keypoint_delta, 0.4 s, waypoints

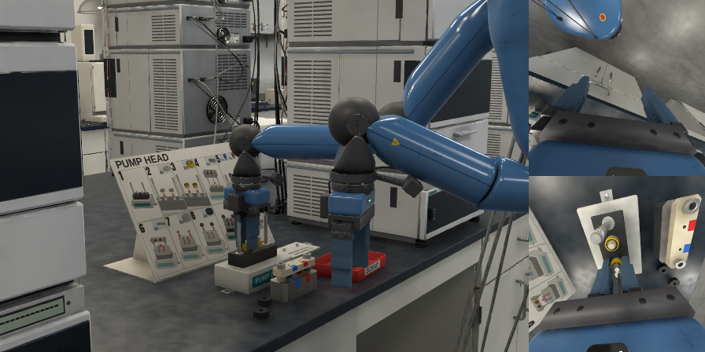R -40 411 1466, 0 100 0, 78 0 -63, 19. L 130 324 1009, 0 100 0, -36 0 -93, 94. Base. Camera 506, 0 18 98, 100 0 0

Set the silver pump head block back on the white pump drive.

R500501500490500508510500492 L500500500 B500500500
